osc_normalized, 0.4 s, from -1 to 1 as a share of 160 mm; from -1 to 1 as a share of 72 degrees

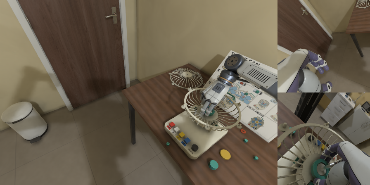R 587 -239 138, 0 0 -100, -75 66 0, 45, tips 15 17 124, 24 77 125, 6 77 125, -10 40 62, -21 39 56. L 280 450 426, 0 -1 -100, -100 0 0, 26, tips 15 -26 124, 24 -67 126, 6 -67 125, -10 -40 66, -22 -39 59. Base. Head 10 44. Camera 131 15 638, 71 13 -69, 17 -98 0

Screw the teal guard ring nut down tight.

[0.000, -0.002, -0.006, 0.000, 0.000, -0.125, 0.38, -0.001, 0.008, -0.003, 0.000, 0.000, 0.000, 0.000, 0.000, 0.000, 0.001, 0.006, -0.022, -0.003, 0.002, -0.013, 0.000, 0.000, 0.000, 0.000, 0.000, 0.000, 0.44, 0.000, 0.000, 0.000, 0.000, 0.000, 0.000, 0.000, 0.000, 0.000, 0.000, 0.000, 0.000, 0.000, 0.000, 0.000, 0.000, 0.000, 0.000, 0.000, 0.000]
